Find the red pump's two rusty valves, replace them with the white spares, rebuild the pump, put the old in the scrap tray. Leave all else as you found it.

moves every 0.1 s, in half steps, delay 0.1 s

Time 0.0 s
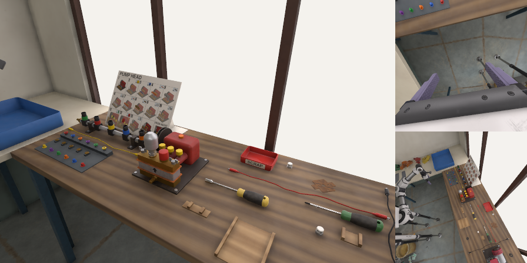C529 R364570384500600500587500451110e340541303

hold
B503500500
B511501500
B523503500
B535505500
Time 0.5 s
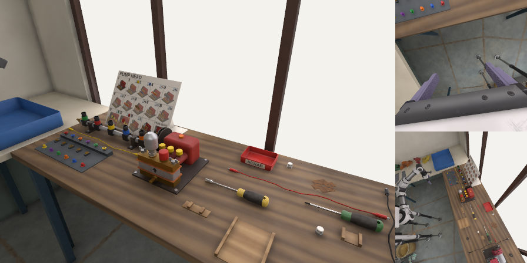C529 R365570386500600500587500451110e341541304

B545506500
B554507500
B560508500
B564508501
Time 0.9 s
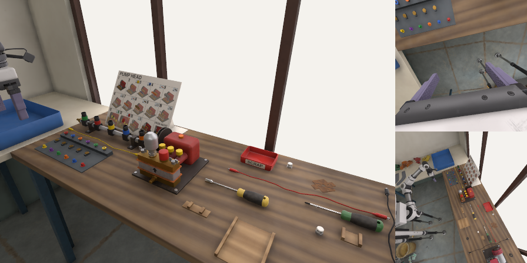C529 R374570408500600500587500451110e350541327

B566508501
B567508500
B565508500
B561508500
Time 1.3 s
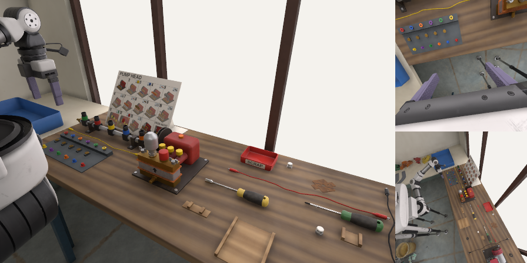C529 R385571435500600500587500451110e361541353

B554507500
B546506500
B537505500
B526503500
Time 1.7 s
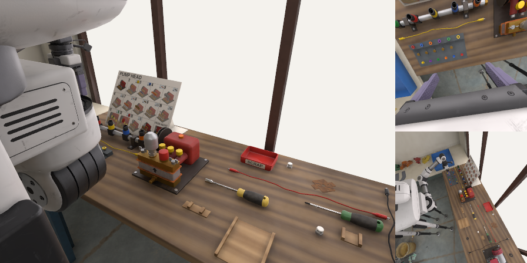C529 R392571452500600499587500451110e368541369

B515502500
hold
hold
hold
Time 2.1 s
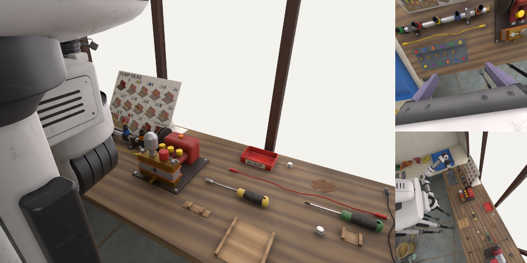C529 R394570457500600500587500451110e370541376

hold
hold
hold
hold
R515484495500500500460e510436480
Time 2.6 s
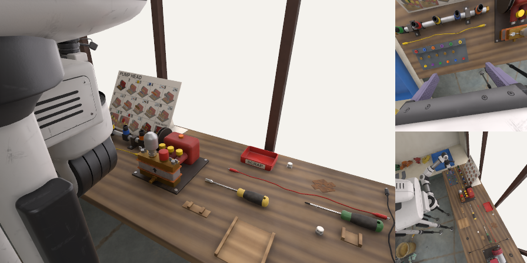C529 R394570457500600500587500451110e370541375

R532472489500500500460e520394469
R531476486500500500460e520412471
R516494491e509464486
R503502499
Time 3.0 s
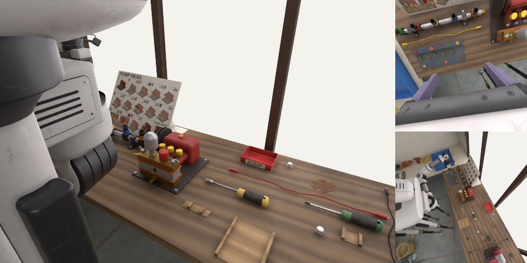C529 R399566455500600500587500451106e374525370

R499502502500500500460
R500498500500500500460
R501498498500500500464
R500500500
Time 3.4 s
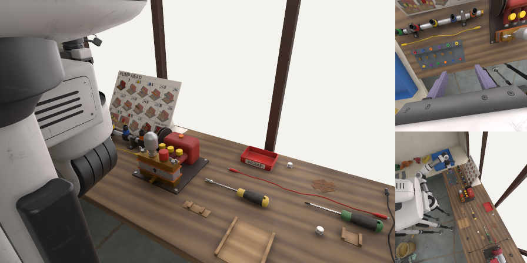C529 R399567455500600500587499451048e374525370

hold
hold
hold
R502500501500502500500
R504502501500506500500
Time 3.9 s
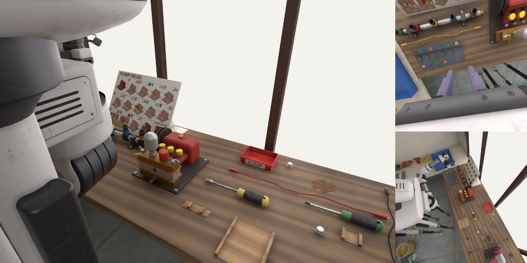C529 R399567455501600500587499450034e374526371

R506504500500512500500
R511504500500518500500
R513504501500522500500
R515506501500526500500
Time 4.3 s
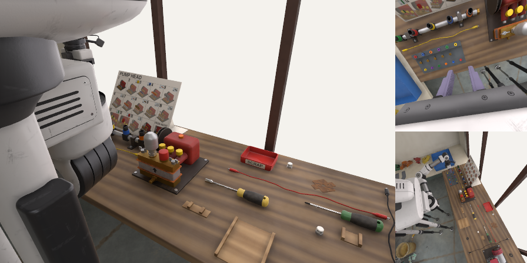C529 R401567455500600500580499440034e374526371

R518508503499530502500
R523510502497536501500e505500510
R525510501498540499500
R525510501498544499500
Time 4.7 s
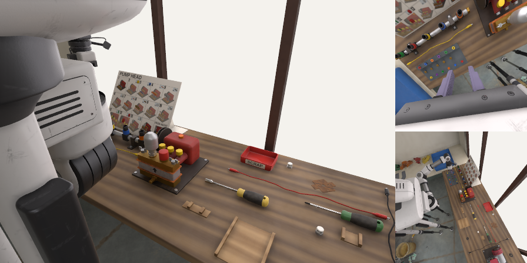C529 R406569456500600498563499422034e374527373

R528512500500548500500
R532512501500554500500e504506512
R534512500498558499500e506504513
R537514499498560499500e506508517
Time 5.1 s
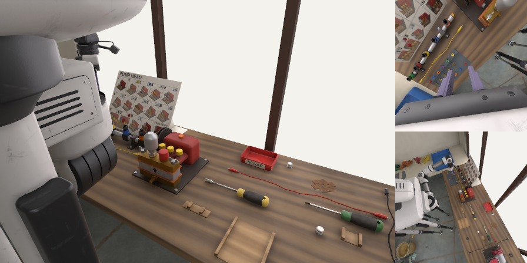C529 R412572456499600498528498404034e375529376

R539516498498564499500e504512517
R542516497498568499500e504512517
R542514497498572499500e506510517
R545516496499576497500e507512520
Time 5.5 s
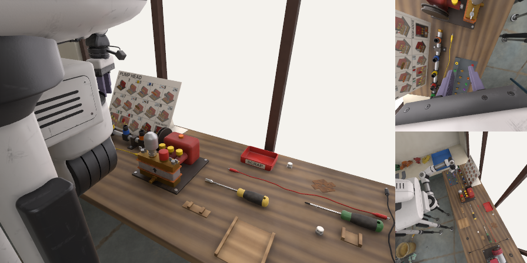C529 R419575455499600497486497401034e376531379

R545516496497578497500e507514520
R545516494496580499500e507514520
R548516493498584499500e509512521
R549516491499586497500e509514521
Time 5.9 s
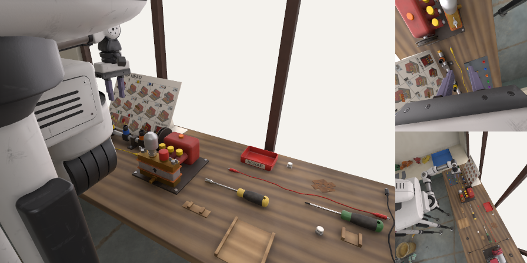C529 R430579454498600496428496430034e378534384

R549518489497586497500e509516521
R550518487497588497500e509514521
R550518487499590497500e511514521
R551516485499592497500e511516521
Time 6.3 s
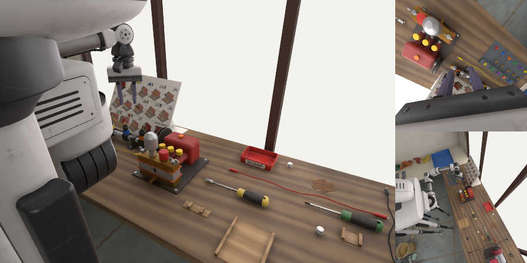C529 R441582451498600496401497488034e380537389

R549516482497592497500e513516522
R549516482497594497500e513514522
R548516480497594497500e513516522
R548516480497594497500e515516523
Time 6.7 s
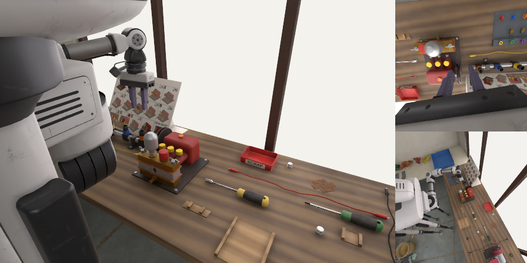C529 R451586447497600496416500554034e383540394

R546516479499592497500e514516520
R545514477499592497500e516516521
R546512475497592497500e516516521
R543512476497590497500e514514518
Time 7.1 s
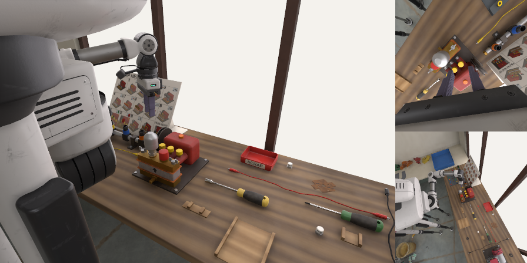C529 R460588443497600497460502592034e386543397

R542512475499590497500e514516518
R540512474499588497500e514518518
R540512474497586497500e516516519
R537512476497584497500e515512516
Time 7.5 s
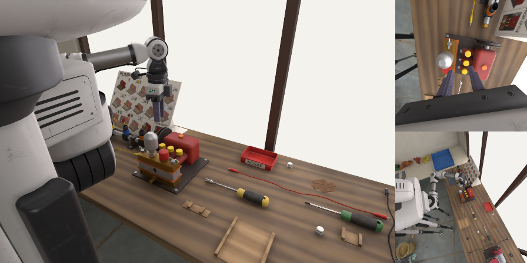C529 R470591436497600497531503595034e390547402

R535512475499582497500
R533510474499578497500
R532510473499574497500
R529508475501572498500
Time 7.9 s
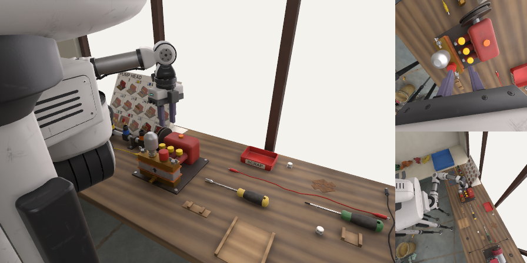C529 R477593431498600498578503562034e393550405

R526508476501570498500e515508512
R524508475498566499500e515506512
R524508477498562499500e513508511
R521508478501558498500e514508509
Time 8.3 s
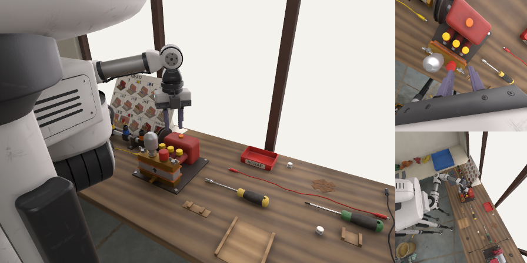C529 R482595426498600499598502518034e396552408

R520506480501554498500
R518504481500550500500
R515504484500546500500
R514504486501542498500
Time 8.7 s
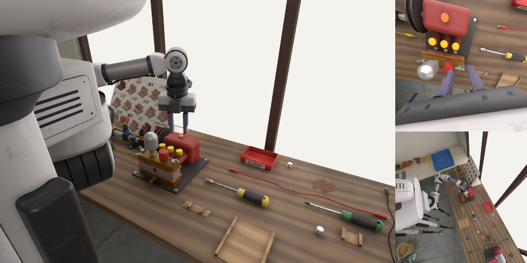C529 R486596422499600500598501480034e399554410

R514504486501536498500
R511504487500532500500
R509502488500526500500
R507502492500522500500
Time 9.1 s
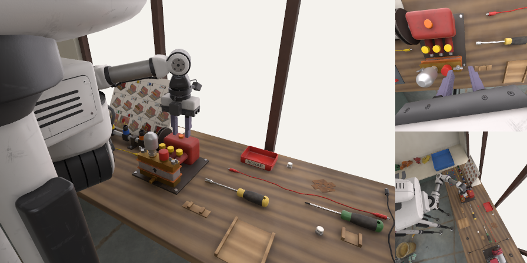C529 R488597419500600500591500459034e400555411

R505502493500518500500
R504502495500512500500
R503500497500506500500
hold
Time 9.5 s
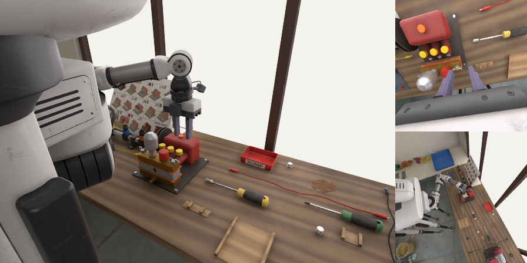C529 R489597418500600500586500449034e401556412

hold
R499528497e490478492
R496558494500502500500e487482489
R495578492
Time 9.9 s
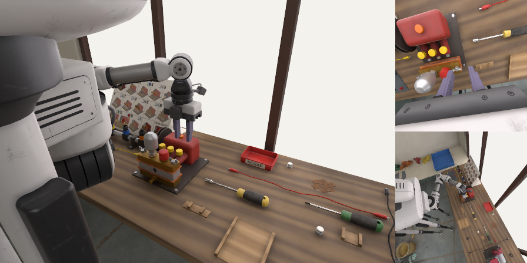C529 R489601418500600500586501449034e401554411

R497582492
R498570495500502500500
R494550498
R480528501
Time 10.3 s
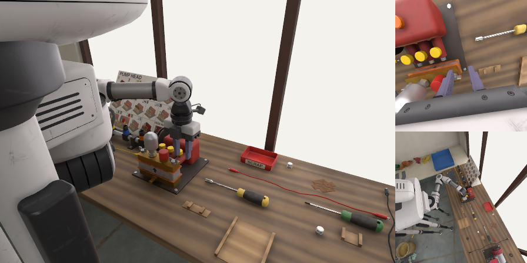C529 R488617416499600500585501447034e398560410

R464512499
R460502481
R469500463
R487500450
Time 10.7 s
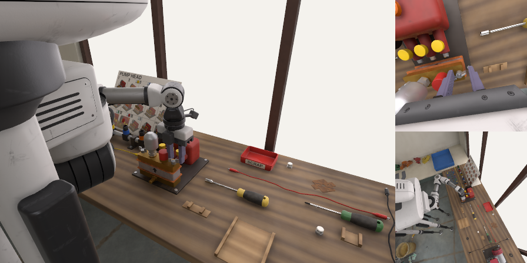C529 R482619413500600501585500447034e392561405

R511500455
R534500472498500499500
R546500492
R545500517
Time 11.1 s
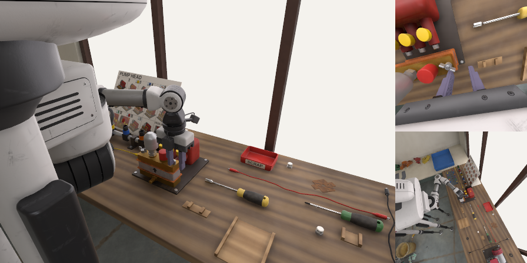C529 R486619407500600500585500447034e396560408

R533500538
R510500547
R487500544
R466500528
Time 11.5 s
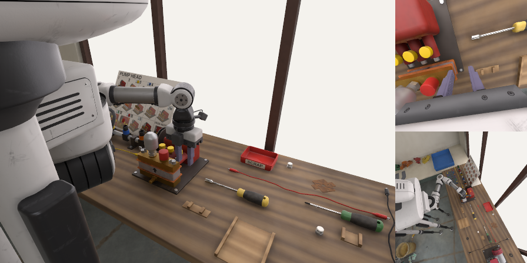C529 R489619415500600499585500447033e399560410

R456500509e459506472
R457500484e460506470
R467500462e467502475
R489500451e488500491
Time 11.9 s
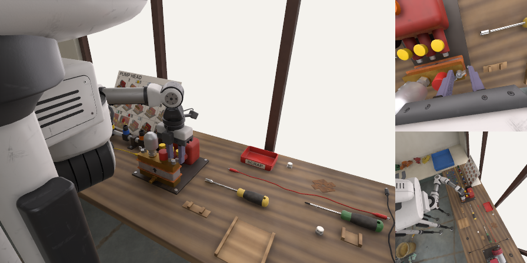C529 R481619413500600500585500447034e391561405

R511500455e510500508
R534500472e531500527
R546500492
R545500517
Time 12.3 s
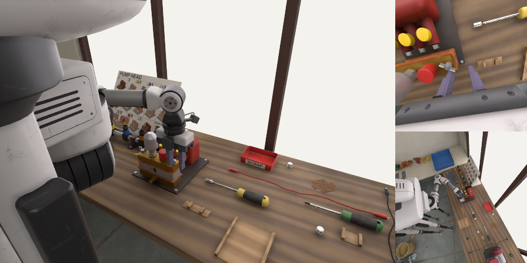C529 R486619407500600500585500447034e396561408

R533500538
R510500547
R487500544
R466500528
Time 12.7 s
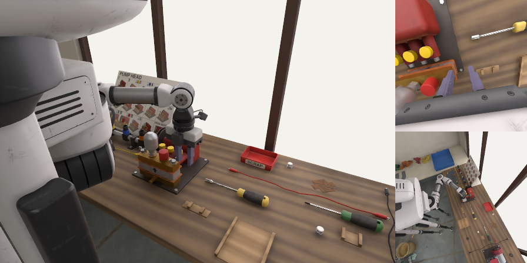C529 R489619415500600499585500447033e399561410

R457500507
R458500482
R467500462
R488500453
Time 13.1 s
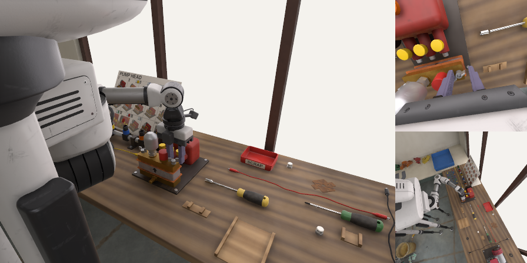C529 R481619413500600500585500447034e391560405

R511500455
R534500472
R546500492e544506536
R545500517
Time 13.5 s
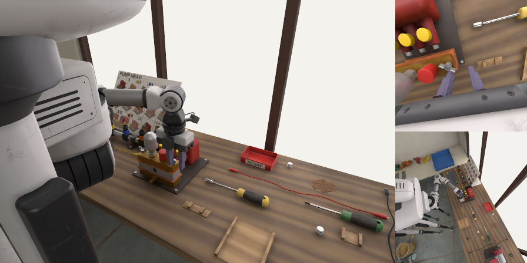C529 R486619407500600500585500447034e396560408

R533500538
R510500547
R487500544
R467500526
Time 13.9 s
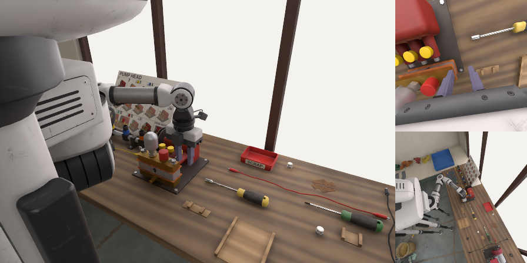C529 R490619414500600500585500447034e400561411

R455500506
R455500483
R467500462
R491500451
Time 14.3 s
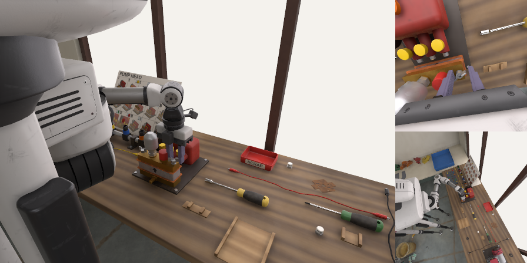C529 R482619414501600500585500447034e393561406

R509500454
R513502471
R507500488
hold
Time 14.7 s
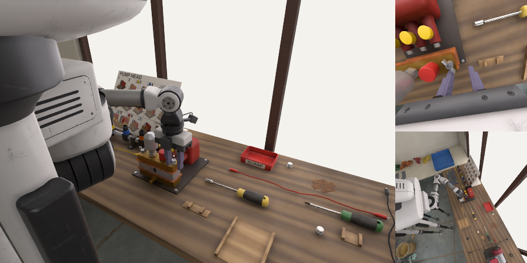C529 R483619407500600500585500447034e392560405

hold
R522500500
R542500503
R546500520e545506534
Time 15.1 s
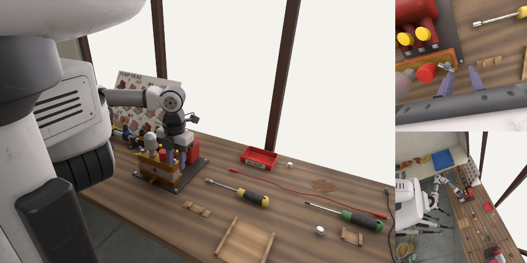C529 R486619407500600500585500447034e396560408

R534500539
R510500547
R485502544
R464500527
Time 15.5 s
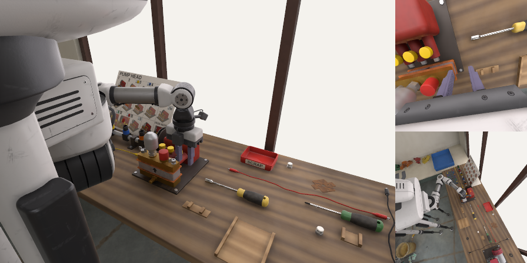C529 R489619415500600500585500447034e399561410

R455500506
R458500482
R466500461
R484500458
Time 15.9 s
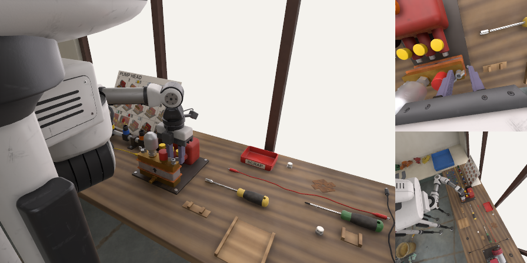C529 R481619412500600500585500447034e391561404

R499500468
R505502482
R500498494
R486482497
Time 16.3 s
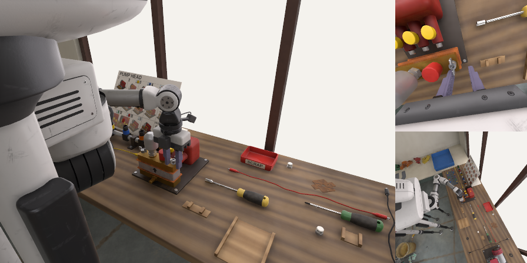C529 R481619408500600500585500447034e391560404

R475468499
R479474498
hold
hold
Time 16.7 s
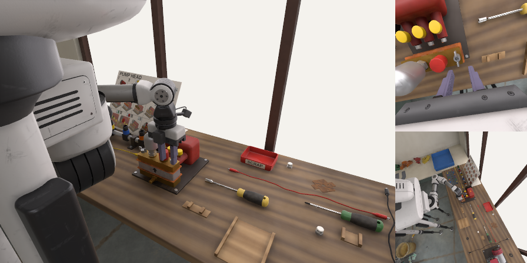C529 R477614408500600500585500447034e387558401

hold
R500500500500500500480
hold
hold
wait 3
